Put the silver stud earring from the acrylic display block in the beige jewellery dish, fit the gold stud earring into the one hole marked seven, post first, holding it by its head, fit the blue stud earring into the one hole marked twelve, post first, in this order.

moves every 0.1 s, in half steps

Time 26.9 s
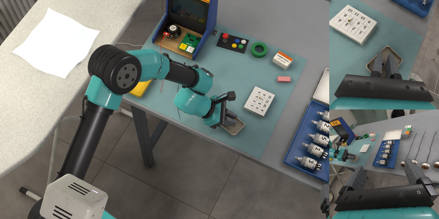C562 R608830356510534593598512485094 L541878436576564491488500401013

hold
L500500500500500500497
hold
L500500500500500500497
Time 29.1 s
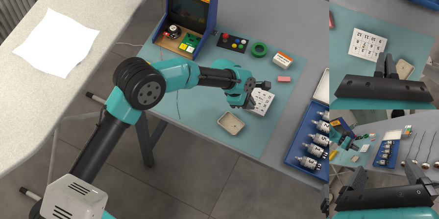C562 R607830356510535593598512485094 L557870447545588487463505407005

L548504534512520529500
L549504532512520529500
L549502532513518527500
L545504530511518525500
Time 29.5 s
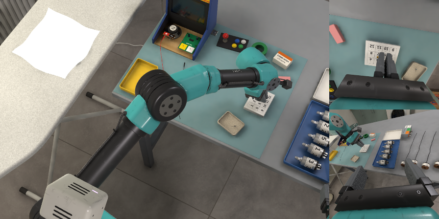C562 R608830356510535593598512485094 L568870454524597490449504414005

L536506524510516520500
L527512518509512518500
L516518509507510514500
L509522504504508511500
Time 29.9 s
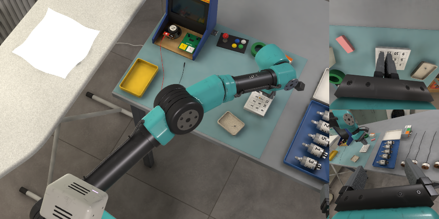C562 R608830356510535593598512485094 L574873458509599495440501420005

L504518503503504507500
L502512500501502504500
L500504500
hold
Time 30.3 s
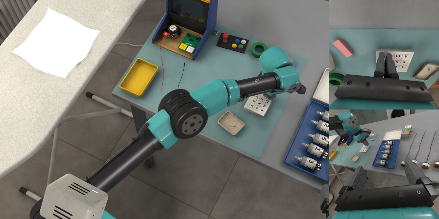C562 R608830356510534593598512485094 L574875459505600495438500421005

hold
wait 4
L502500500500500498500
L504500501498498498500
L504500503495498495500
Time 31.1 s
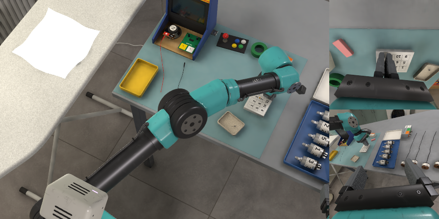C562 R608830356510534593598512485094 L575875459506600495439500421005

hold
L502500500
hold
L500500500
